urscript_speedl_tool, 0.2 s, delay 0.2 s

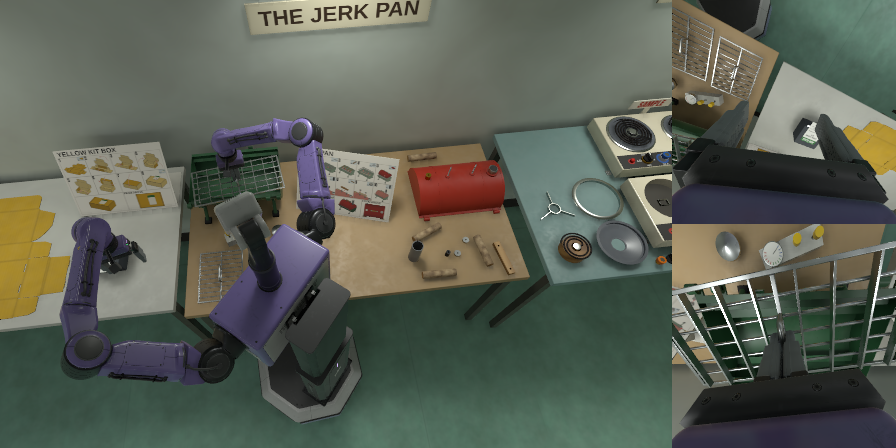R -402 1334 959, 1 100 -1, -96 1 -26, 7. L -661 1180 513, 0 100 0, -93 0 -38, 94. Base. Camera 1591, 0 88 48, 100 0 0

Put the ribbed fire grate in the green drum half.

speedl(in_tool([-0.078, 0.019, 0.080, 0.00, 0.00, 0.18]), a=5) # right
rq_move(255) # right
speedl(in_tool([0.000, 0.000, 0.000, 0.00, 0.00, 0.00]), a=5) # left
rq_move(0) # left
set_base([0.000, 0.000, 0.00])
